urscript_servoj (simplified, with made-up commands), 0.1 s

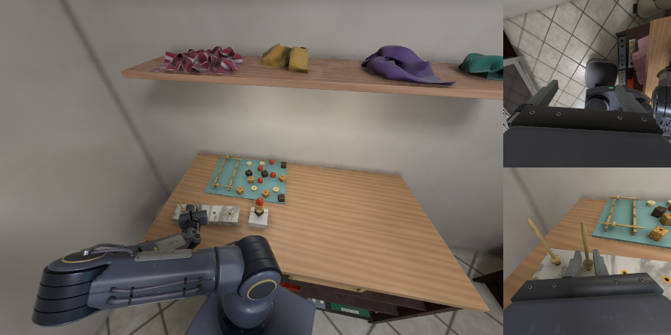R joints -41 83 -56 127 47 -38 36, 441 -367 885, 54 -73 -42, -80 -60 0, 22. L joints -12 3 6 77 -20 105 13, 371 247 1284, 0 0 -100, 0 -100 0, 110. Torso joints 557. Base. Head -64 43. Camera 9 -73 1576, 32 -65 -69, -90 -44 0
right: servoj([-0.7143, 1.4498, -0.9756, 2.2225, 0.8173, -0.6560, 0.6348])
right: rq_move(204)
left: servoj([-0.2064, 0.0475, 0.0967, 1.3511, -0.3500, 1.8360, 0.2266])
left: rq_move(0)
set_torso([0.557])
set_base([0.000, 0.000, 0.0000])
set_head([-1.1190, 0.7564])

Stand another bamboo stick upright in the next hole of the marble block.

right: servoj([-0.7382, 1.4221, -0.9917, 2.2413, 0.8136, -0.6420, 0.6201])
left: servoj([-0.2063, 0.0465, 0.0966, 1.3522, -0.3499, 1.8356, 0.2265])
set_base([0.000, 0.000, 0.0003])
